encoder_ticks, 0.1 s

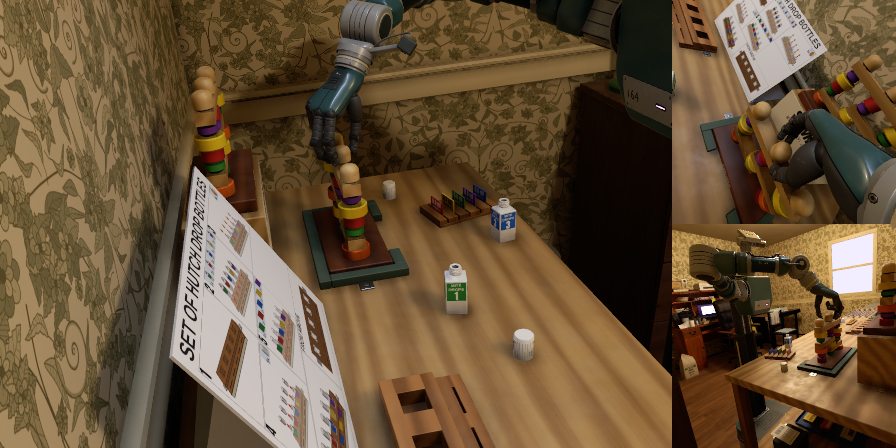R joints 112 48 -112 101 94 -46 15, 586 -106 183, 0 0 -100, 78 62 0, 40, tips 15 19 124, 24 74 126, 7 74 125, -10 40 66, -21 39 59. Torso joints 696. Base. Camera 712 920 572, -9 -89 -45, -98 15 -10
3320,2595,773,3194,3118,1526,2216,40,15,19,124,24,74,126,7,74,125,-10,40,66,-21,39,59,696,0,0,2048

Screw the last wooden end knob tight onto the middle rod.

3253,2592,846,3104,3323,1476,1822,40,15,19,124,24,74,125,7,74,125,-10,40,65,-21,39,59,696,0,0,2048
